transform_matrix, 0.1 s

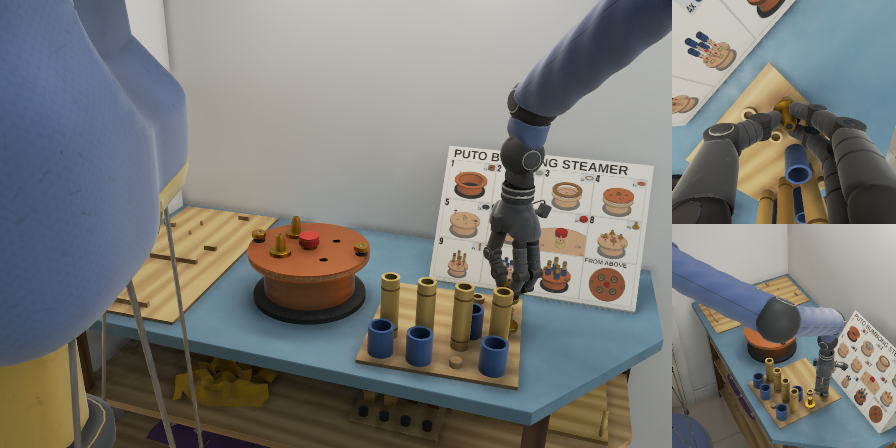R 537 -675 74, -1 0 -100, -86 -51 1, 6, tips 0 -14 175, 15 16 177, -15 15 178. Base. Camera -616 -450 696, 91 9 -40, 10 -100 0
matrix: 0.510 -0.860 -0.007 0.537 -0.860 -0.510 -0.003 -0.675 -0.001 0.007 -1.000 0.074; gripper: 0.006; thumb: 0.000 -0.014 0.175; index: 0.015 0.016 0.177; middle: -0.015 0.015 0.178
base: 0.000 0.000 0.000

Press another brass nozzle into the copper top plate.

matrix: 0.569 -0.822 -0.008 0.537 -0.822 -0.569 -0.002 -0.648 -0.003 0.007 -1.000 0.096; gripper: 0.000; thumb: 0.000 0.008 0.164; index: 0.015 -0.002 0.170; middle: -0.015 -0.004 0.169
